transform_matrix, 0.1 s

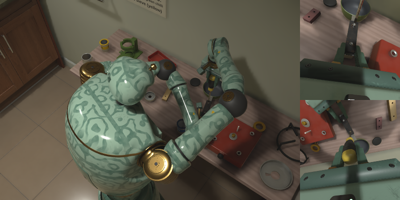R 516 4 227, 1 0 -100, -28 96 0, 28. L 458 -35 53, 67 44 -61, 54 -84 0, 25. Base. Camera -176 -598 1308, 31 51 -81, 83 -56 -4
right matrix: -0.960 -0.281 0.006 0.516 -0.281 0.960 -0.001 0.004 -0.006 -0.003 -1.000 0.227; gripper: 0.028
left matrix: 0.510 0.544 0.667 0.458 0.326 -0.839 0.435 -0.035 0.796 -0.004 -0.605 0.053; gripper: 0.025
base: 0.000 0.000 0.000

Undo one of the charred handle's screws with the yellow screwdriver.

right matrix: -0.996 -0.092 0.006 0.517 -0.092 0.996 -0.002 0.003 -0.005 -0.002 -1.000 0.232; gripper: 0.000
left matrix: 0.512 0.542 0.666 0.459 0.326 -0.841 0.433 -0.035 0.795 -0.004 -0.607 0.053; gripper: 0.000
